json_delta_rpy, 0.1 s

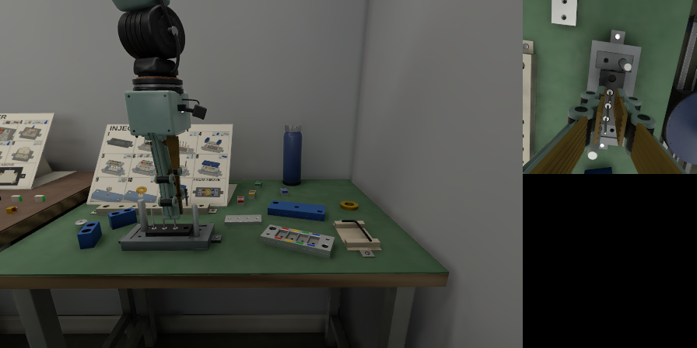R 618 -306 865, 0 0 -100, -100 2 0, 14. Base. Camera 97 -494 1089, 96 -1 -28, -1 -100 -1

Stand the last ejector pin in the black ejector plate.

{"arm": {"position": {"x": 0.1, "y": -0.1, "z": 3.2}}}
